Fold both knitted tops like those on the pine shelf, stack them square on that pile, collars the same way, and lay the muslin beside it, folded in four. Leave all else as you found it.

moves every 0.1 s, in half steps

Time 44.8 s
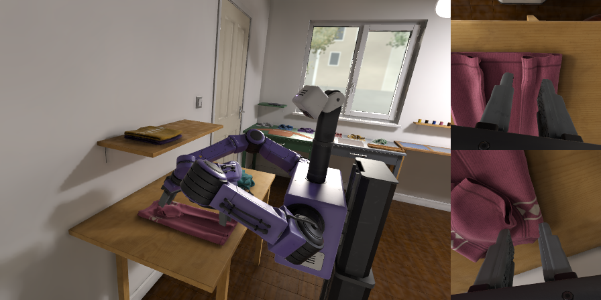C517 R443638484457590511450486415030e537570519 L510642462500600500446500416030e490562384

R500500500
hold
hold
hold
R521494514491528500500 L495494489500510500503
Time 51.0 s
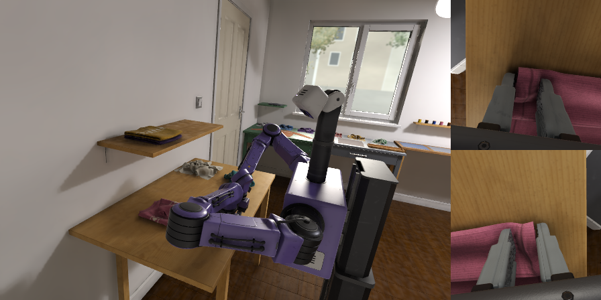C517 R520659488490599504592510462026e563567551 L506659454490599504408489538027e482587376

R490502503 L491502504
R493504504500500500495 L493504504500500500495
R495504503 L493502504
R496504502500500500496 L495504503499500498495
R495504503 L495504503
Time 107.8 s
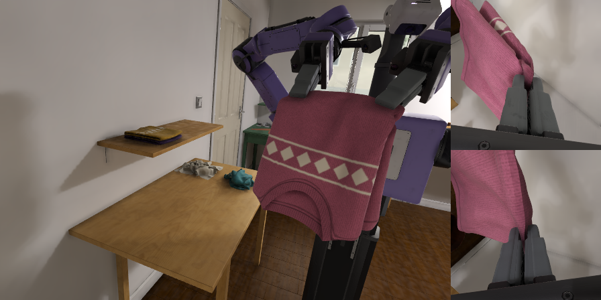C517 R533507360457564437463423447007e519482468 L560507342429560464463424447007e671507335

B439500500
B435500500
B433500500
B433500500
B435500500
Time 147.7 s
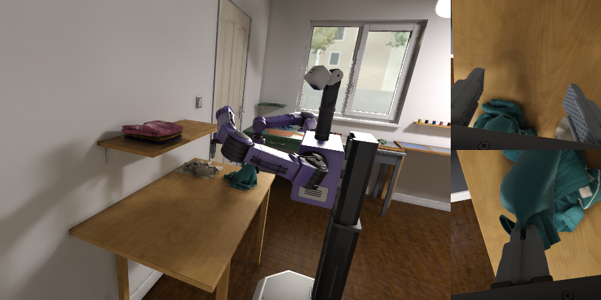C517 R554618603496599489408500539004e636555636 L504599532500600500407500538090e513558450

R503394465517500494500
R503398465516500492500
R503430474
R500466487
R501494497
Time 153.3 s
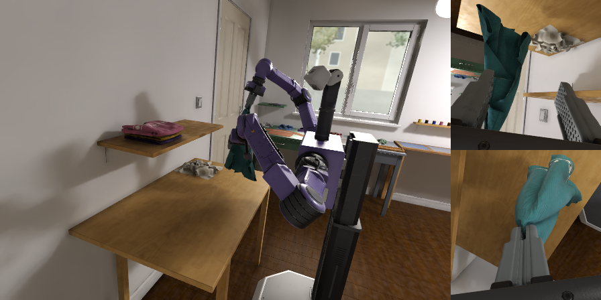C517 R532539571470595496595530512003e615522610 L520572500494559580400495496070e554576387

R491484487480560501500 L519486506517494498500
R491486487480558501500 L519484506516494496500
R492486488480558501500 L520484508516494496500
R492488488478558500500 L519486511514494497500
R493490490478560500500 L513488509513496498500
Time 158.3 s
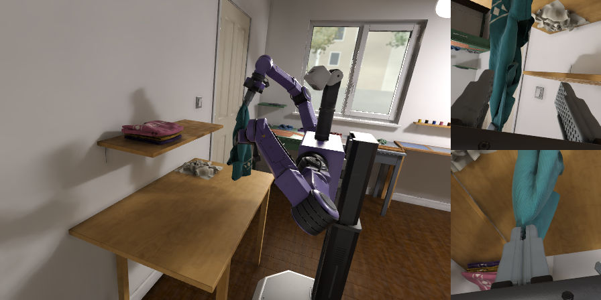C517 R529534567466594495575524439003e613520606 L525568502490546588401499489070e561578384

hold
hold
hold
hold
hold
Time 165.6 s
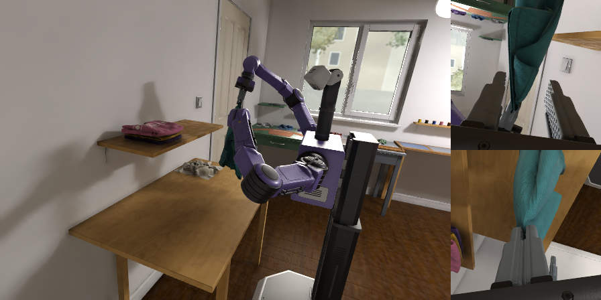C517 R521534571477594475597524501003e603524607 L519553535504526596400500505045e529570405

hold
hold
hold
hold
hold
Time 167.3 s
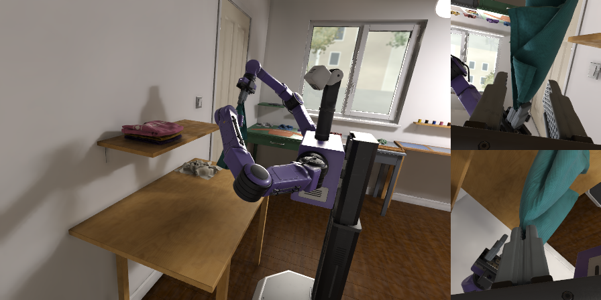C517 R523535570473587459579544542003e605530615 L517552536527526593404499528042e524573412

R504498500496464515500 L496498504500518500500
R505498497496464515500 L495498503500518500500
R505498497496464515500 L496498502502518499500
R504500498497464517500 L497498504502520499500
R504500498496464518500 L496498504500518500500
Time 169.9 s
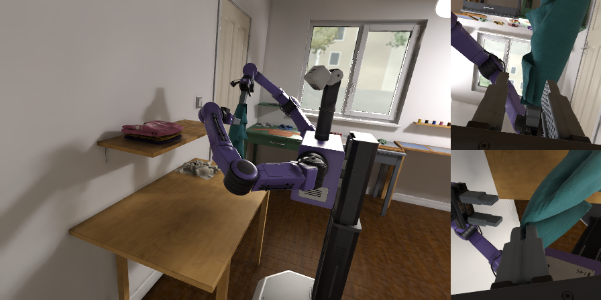C517 R524534569482579441532562572003e603536620 L515552538552526582416500554039e517574424

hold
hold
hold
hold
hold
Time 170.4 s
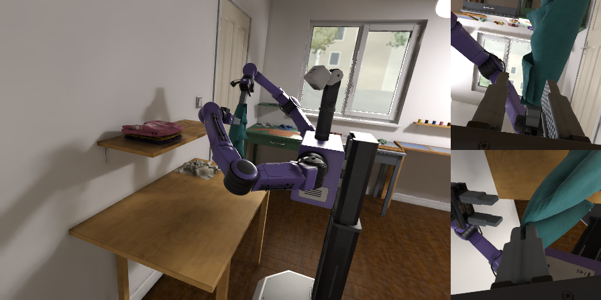C517 R524534569482579441532562572003e603536620 L515552538552526582416500554039e517574424

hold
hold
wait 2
L506496521500510500497
L513490543500520500500e476498564
L518488558500526500496e471496586
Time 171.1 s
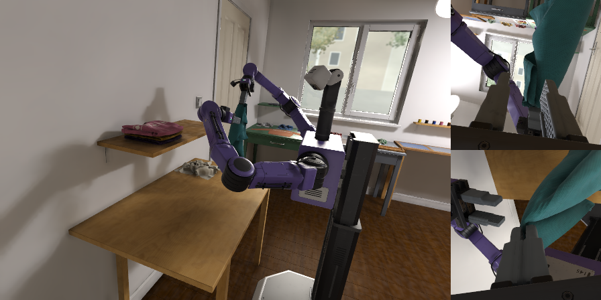C517 R524534569481579441532561572003e603536620 L516550542558526577420500560031e515574429

L519490560500528500492
L517494552500528500500
L517494543500526500500
L516498537500516500500
L517498534
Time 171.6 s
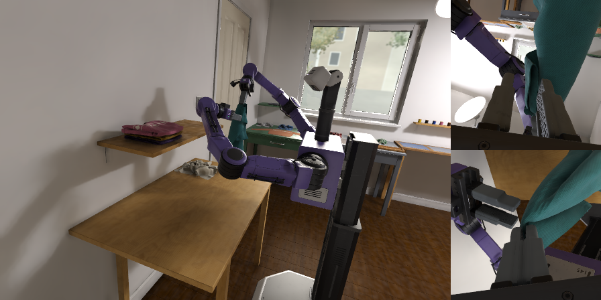C517 R524534569482579441532561572003e603536619 L520549553571526565433500574028e511572447

L518502531
L520502526
L521506523
L521506521
L522508518
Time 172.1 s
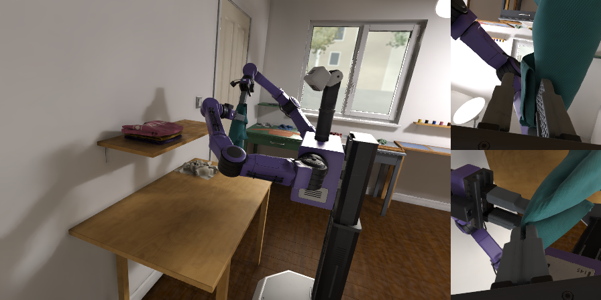C517 R524534569482579441532562572003e603537619 L525550559571526565433500574028e511571451

L523510515
L523512511
L523512506e497514504
L515508504e498512501
L507504501
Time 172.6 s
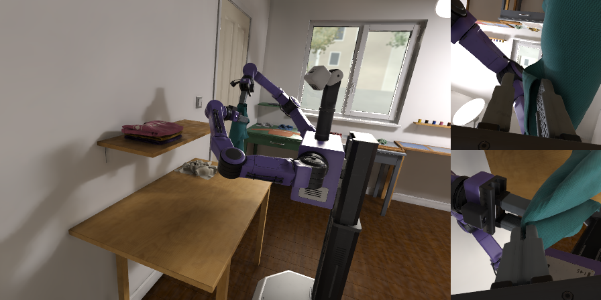C517 R524534569481579441532562572003e603536620 L529552561571526565432500574028e510573452

L502502499
hold
hold
hold
hold
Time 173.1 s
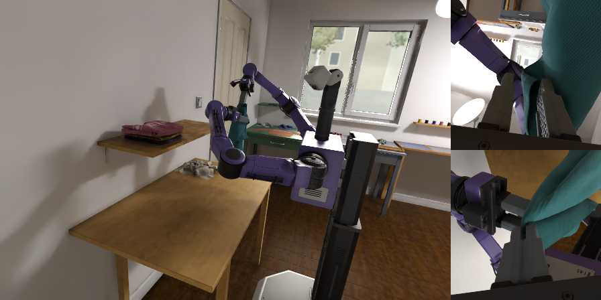C517 R524534569482579441532562572003e603536620 L530553561571526565432500574028e510574451

hold
hold
hold
hold
hold
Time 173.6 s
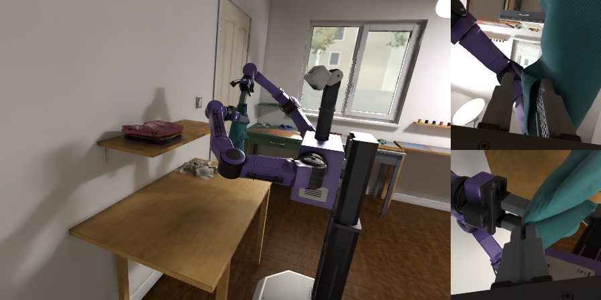C517 R524534569482579441532562572003e603536620 L530553561571526565432500574028e510574451

hold
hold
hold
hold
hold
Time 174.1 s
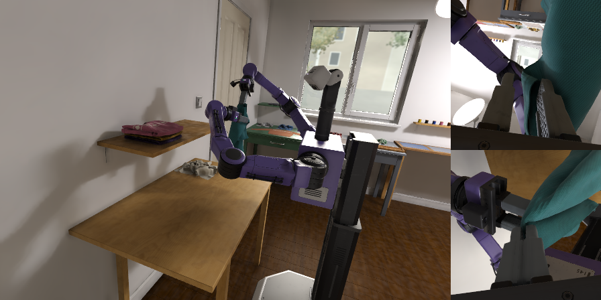C517 R524534569482579441532562572003e603536620 L530553561571526565432500574028e510574451

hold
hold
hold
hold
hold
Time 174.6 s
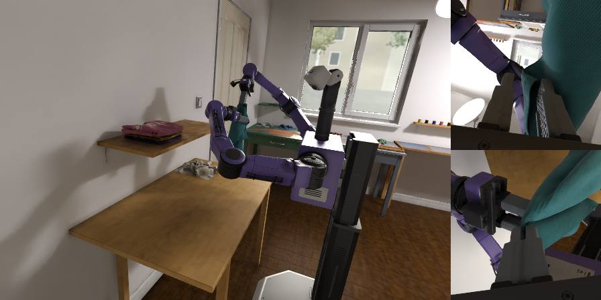C517 R524534569482579441532562572003e603536620 L530553561571526565432500574028e510574451

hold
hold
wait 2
R496500497501488502500 L499500498
R491500496501476502500 L496498496
R487500496500466500500
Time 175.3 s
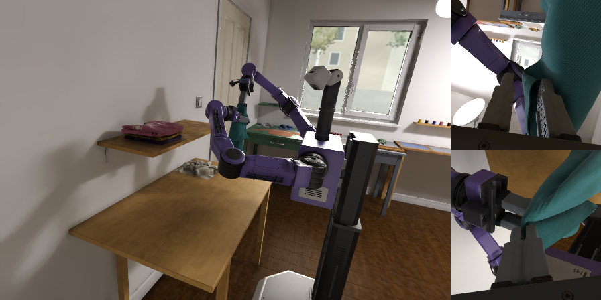C517 R524534569485579440527561574003e601536618 L530553561571526565432500574028e510574451

R486500494500466500500 L493498495
R488500495500466500500
R491500496500466500500
R495500498500466500500 L502498499
R496500497500468500500
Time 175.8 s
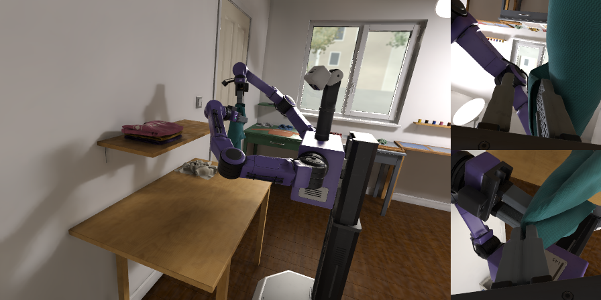C517 R521534568502579438506561579003e592534610 L529552560571526565432500574028e510573451

R496500497500478500500 L500500500
L503502501
L506502504
L511504508
L513504509
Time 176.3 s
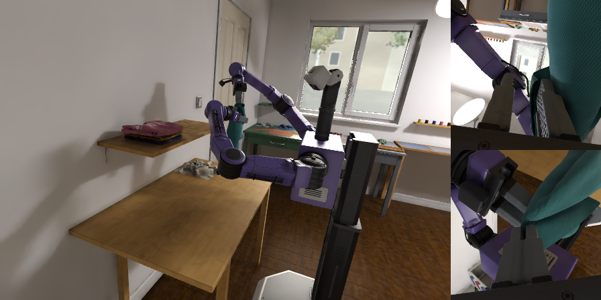C517 R521535568508579439499561579003e589533606 L529553560571526565432500574028e510573451

L514506511
L514508511
L515508513
L513504509
hold
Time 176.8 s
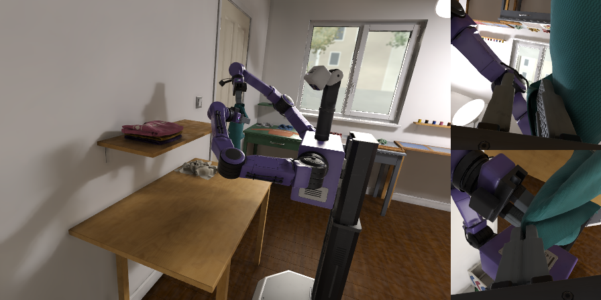C517 R521535568508579439499561579003e589533606 L533554563571526565432500574028e510574452

hold
L499500498
hold
hold
hold
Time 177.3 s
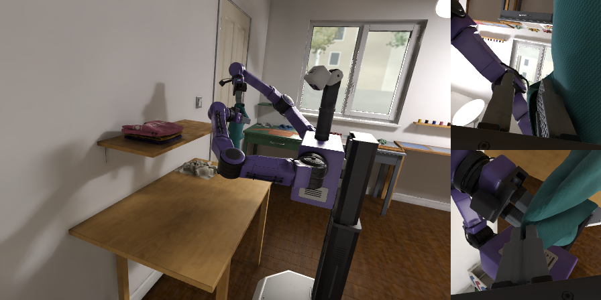C517 R521535568508579439499561579003e589533606 L533554563571526565432500574028e510574452

hold
hold
hold
hold
hold
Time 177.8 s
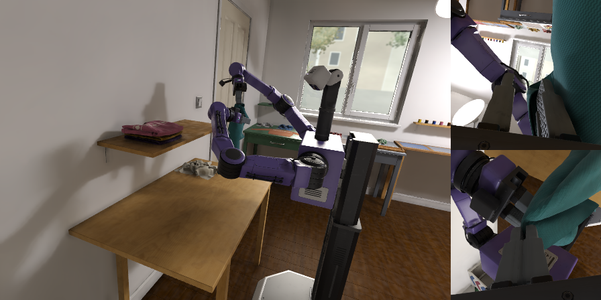C517 R521535568508579439499561579003e589533606 L533554563571526565432500574028e510574452

hold
hold
hold
hold
hold
hold
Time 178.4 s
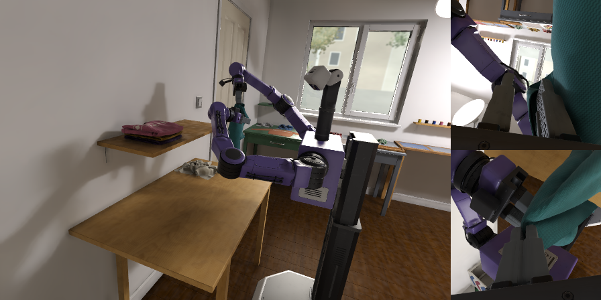C517 R521535568508579439499561579003e589533606 L533554563571526565432500574028e510574452

hold
hold
hold
hold
hold
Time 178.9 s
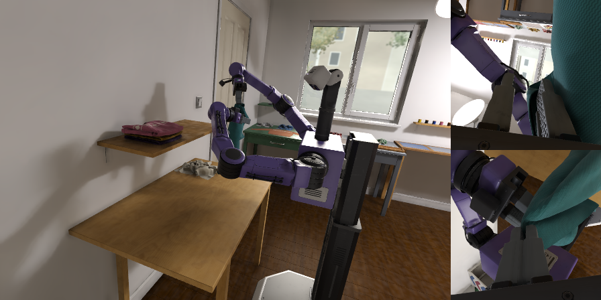C517 R521535568508579439499561579003e589533606 L533554563571526565432500574028e510574452

L489496487
L477490476
L470488475
L473490482
L480494496
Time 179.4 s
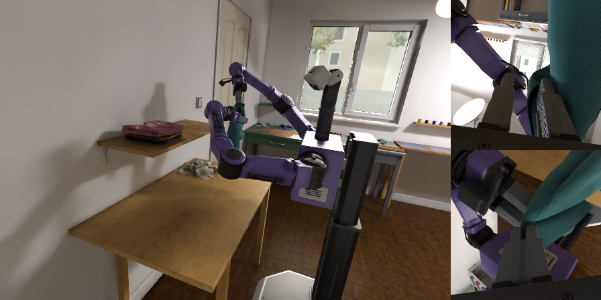C517 R521534568508579439499561579003e589533606 L528553559571526565432500574028e510573450

L487496509
L490498516
L496498518
L499498516
L504500513
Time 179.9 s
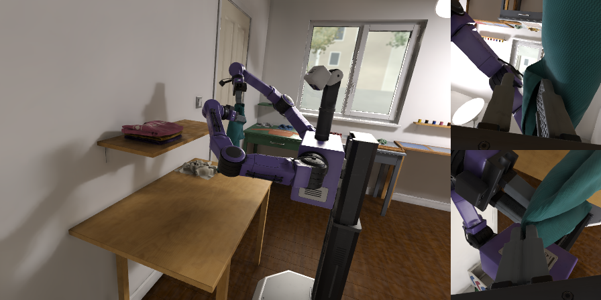C517 R521535568508579439499561579003e589533606 L526552562571526565433500574028e510572453

L505500511
L509502509
L512502510
L513504509
L516504510
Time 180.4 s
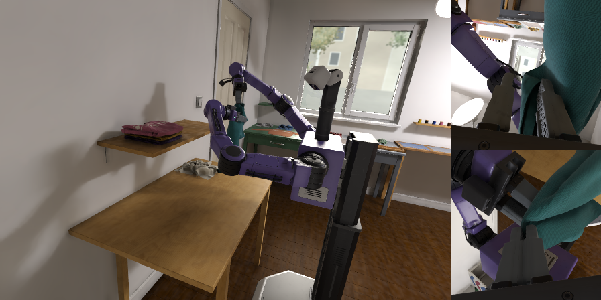C517 R521535568508579439499561579003e589533606 L528553565571526565432500574028e510572455

L519504506
L515504504
hold
hold
hold
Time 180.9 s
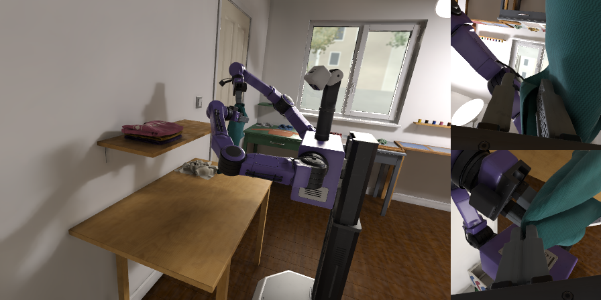C517 R521535568508579439499561579003e589533606 L531553565571526565432500574028e510572455

hold
hold
hold
hold
hold
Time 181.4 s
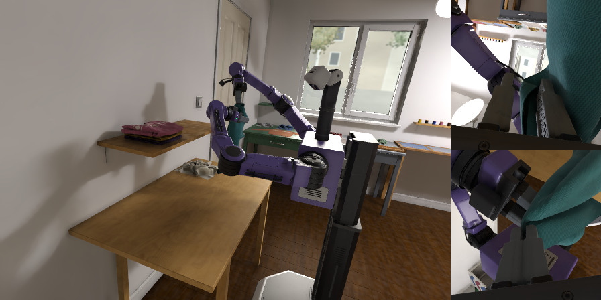C517 R521535568508579439499561579003e589533606 L531553565571526565432500574028e510572455

hold
hold
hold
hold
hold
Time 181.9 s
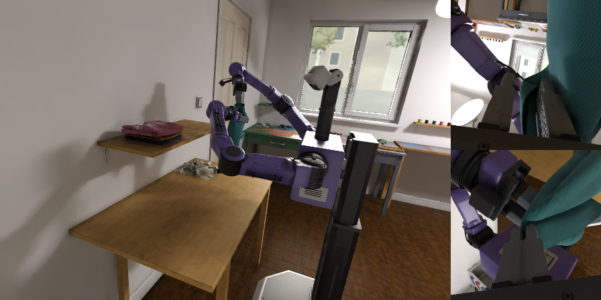C517 R521535568508579439499561579003e589533606 L531553565571526565432500574028e510572455

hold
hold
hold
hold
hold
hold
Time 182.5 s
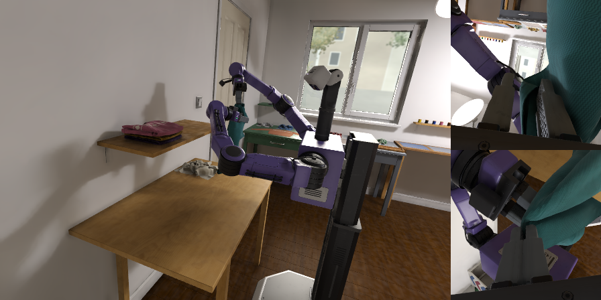C517 R521535568508579439499561579003e589533606 L531553565571526565432500574028e510572455

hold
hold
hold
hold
L482494487500500500514
L464488473500500500529e499504494
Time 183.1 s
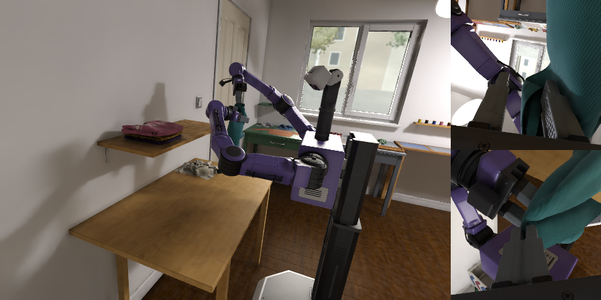C517 R521535568508579439499561579003e589533606 L529553564571526565432500574053e510572455

L454486467e500502487
L458488470500500500514e500500491
L466492477
L475492481500500500514
L483494488
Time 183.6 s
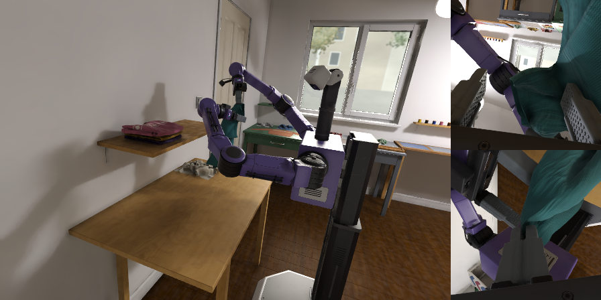C517 R521535568508579439499561579003e589533607 L521551558571526565432500574085e510572452

L489496492
L497498499
L504500503
L510504511
L516506514
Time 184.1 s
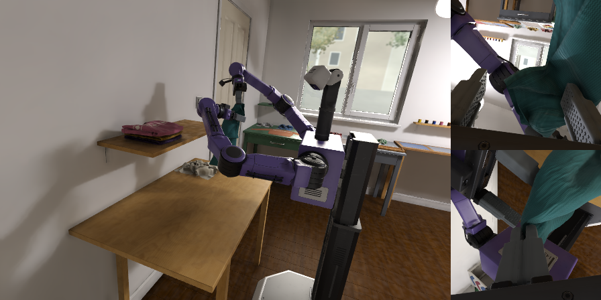C517 R521535568508579439499561579003e589533607 L521551559571526565432500574085e510572452

L522508522
L529510526
L537514533
L539514534
L530510525
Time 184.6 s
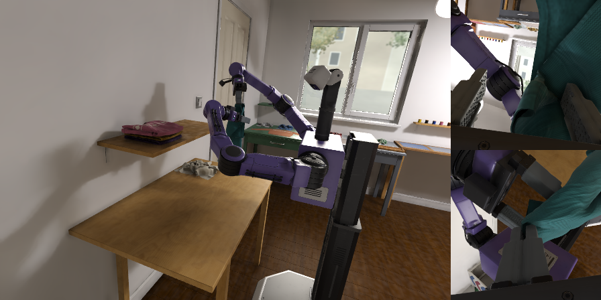C517 R521535568508579439499561579003e589533606 L528553565571526565432500574085e510572455

hold
hold
hold
hold
hold
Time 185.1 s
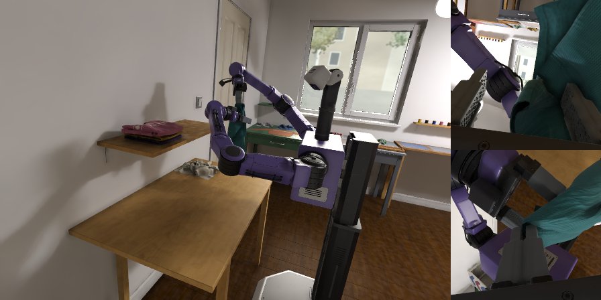C517 R521535568508579439499561579003e589533606 L529554566571526566432500574085e510572456

hold
hold
L500500500
hold
hold
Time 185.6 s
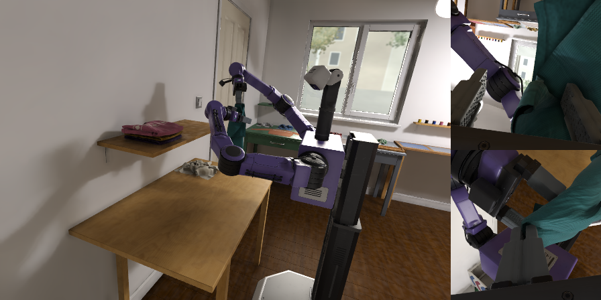C517 R521535568508579439499561579003e589533607 L529554566571526566432500574085e510572456

hold
hold
hold
hold
hold
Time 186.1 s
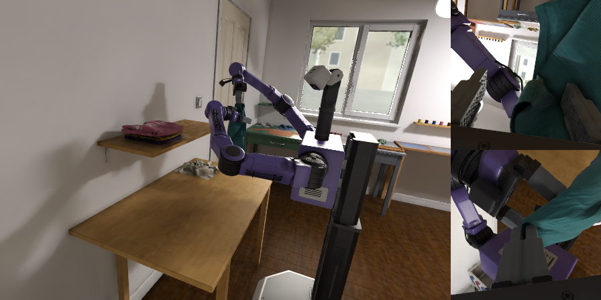C517 R521535568508579439499561579003e589533607 L529554566571526566432500574085e510572456

L500500500500502500484
hold
hold
hold
L502498499500500500484
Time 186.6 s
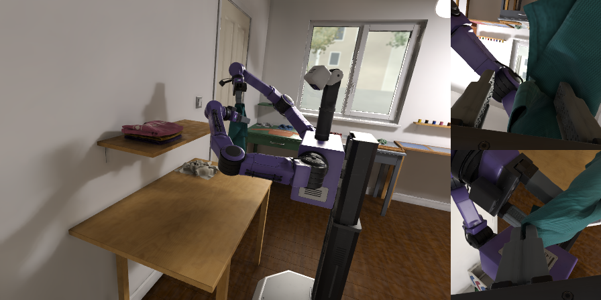C517 R521535568508579439499561579003e589533607 L529554566572526565433500574056e510572456

hold
L500500500500500500484
L500500500
L500500500500500500490
L500500500500500500490
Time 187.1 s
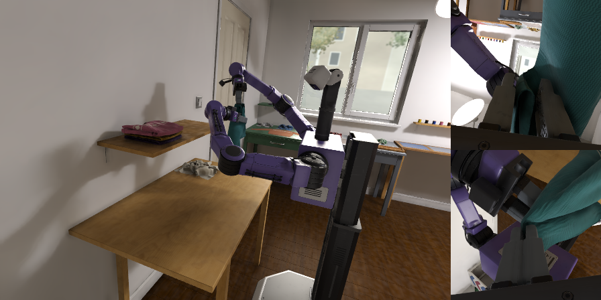C517 R521535568508579439499561579003e589533607 L529554566572526565433500574027e510572456

L500500500500500500494
L500500500500500500493
hold
hold
L502500499500500500490
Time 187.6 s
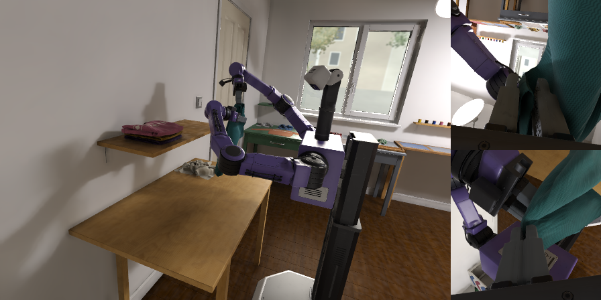C517 R521535568508579439499561579003e589533607 L529554566572526565433500574010e510572456

L502500499500500500490
L500500500500500500495
L500498500500500500495
hold
hold
